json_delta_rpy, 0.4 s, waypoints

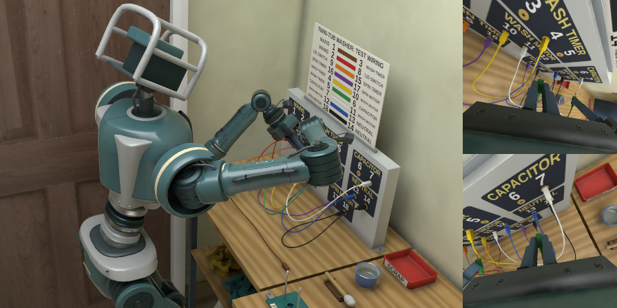R 549 -163 225, 50 2 -87, -26 -95 -17, 11. L 564 13 222, 50 -50 -71, 5 -80 60, 11. Base. Camera -505 -1315 1149, 45 74 -49, 87 -49 5

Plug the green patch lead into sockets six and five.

{"right": {"position": {"x": 48.6, "y": 5.9, "z": -1.4}, "rotation": {"roll": 0.4, "pitch": -1.1, "yaw": 8.6}, "grip": 0.00}, "left": {"position": {"x": 44.7, "y": -40.8, "z": -0.9}, "rotation": {"roll": -2.8, "pitch": -2.0, "yaw": -7.8}, "grip": 0.00}, "base": {"forward": 0.2, "left": 0.0, "turn_left": 0.0}}
